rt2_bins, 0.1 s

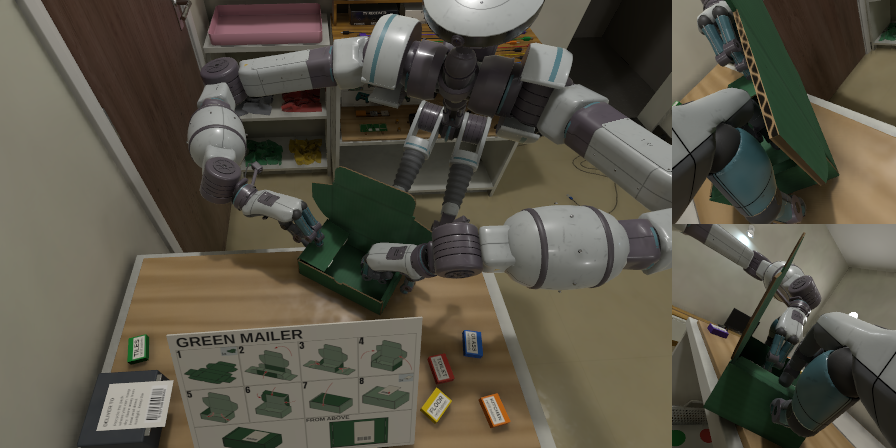R 641 -183 80, 6 61 -79, 9 79 61, 6, tips 22 39 151, 24 77 153, 9 54 90. L 645 7 36, -1 1 -100, -3 100 2, 46, tips 21 -13 153, 21 -103 155, 8 -54 93. Base. Camera 1091 73 818, -56 -24 -79, -40 91 1

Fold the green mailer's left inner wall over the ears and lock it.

0 128 129 127 117 129 128 249 128 125 129 128 132 129 128 128 127 128 128 128 128 128 128 149 128 128 128 128 128 128 128 128 128 128 128 128
